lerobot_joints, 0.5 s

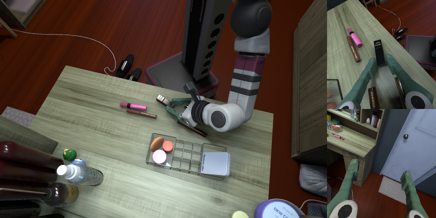R joints 11 43 58 -60 71 -101, 488 -319 234, 54 79 -29, 83 -56 5, 100. L joints 1 40 25 -74 81 -140, 298 391 21, 32 -71 -63, -91 -41 0, 19. Torso joints 828. Camera 444 629 612, -17 -38 -91, -88 48 -4
{"right_j1.pos": 11.0, "right_j2.pos": 42.6, "right_j3.pos": 58.3, "right_j4.pos": -60.3, "right_j5.pos": 70.8, "right_j6.pos": -101.3, "right_grip.pos": 100, "left_j1.pos": 1.4, "left_j2.pos": 40.0, "left_j3.pos": 24.5, "left_j4.pos": -74.5, "left_j5.pos": 80.6, "left_j6.pos": -139.6, "left_grip.pos": 19, "t1.pos": 828.0}

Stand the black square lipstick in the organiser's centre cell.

{"right_j1.pos": 11.1, "right_j2.pos": 42.5, "right_j3.pos": 58.0, "right_j4.pos": -60.4, "right_j5.pos": 70.9, "right_j6.pos": -101.4, "right_grip.pos": 100, "left_j1.pos": -10.7, "left_j2.pos": 48.5, "left_j3.pos": 56.3, "left_j4.pos": -75.0, "left_j5.pos": 73.4, "left_j6.pos": -123.2, "left_grip.pos": 0, "t1.pos": 828.0}
